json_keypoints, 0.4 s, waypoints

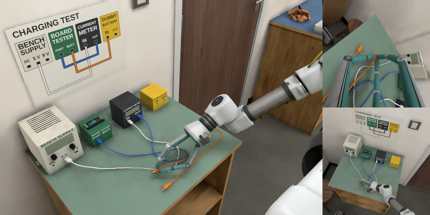R 473 -84 850, 14 84 -53, 90 11 42, 7, tips 0 -12 199, 6 4 198, -8 7 200. Camera 13 280 1593, 60 -49 -64, -64 -77 -1
{"arm": {"points": [455.6, -184.6, 913.6, 461.0, -85.5, 844.8, 484.9, -82.6, 856.1], "thumb": [0.0, -11.8, 199.1], "index": [5.8, 3.8, 197.7], "middle": [-7.7, 7.0, 199.8]}}

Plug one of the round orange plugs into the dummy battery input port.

{"arm": {"points": [478.5, -250.7, 927.9, 534.5, -168.1, 860.5, 551.2, -175.0, 869.0], "thumb": [0.0, -9.0, 198.3], "index": [5.4, 3.7, 197.6], "middle": [-4.8, 2.8, 198.5]}}
